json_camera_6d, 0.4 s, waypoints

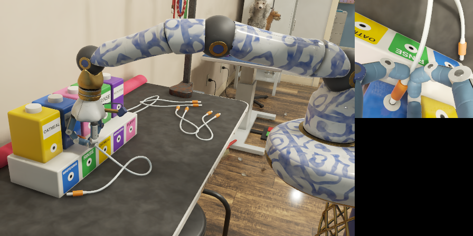R -258 77 973, -15 89 42, -41 33 -85, 1, tips 0 -14 132, 2 2 133, -7 5 132. Base. Camera 582, 7 -91 -40
{"arm": {"position": [-0.258, 0.077, 0.973], "rotation": [0.898, 0.305, -0.318, -0.413, 0.330, -0.849], "gripper": 0.001, "thumb": [0.000, -0.014, 0.132], "index": [0.002, 0.002, 0.133], "middle": [-0.007, 0.005, 0.132]}, "base": [0.000, 0.000, 0.000]}

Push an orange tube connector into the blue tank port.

{"arm": {"position": [-0.261, 0.066, 0.971], "rotation": [0.893, 0.334, -0.302, -0.412, 0.332, -0.849], "gripper": 0.024, "thumb": [0.000, 0.008, 0.114], "index": [-0.026, -0.015, 0.097], "middle": [0.020, -0.011, 0.101]}, "base": [0.000, 0.000, 0.000]}
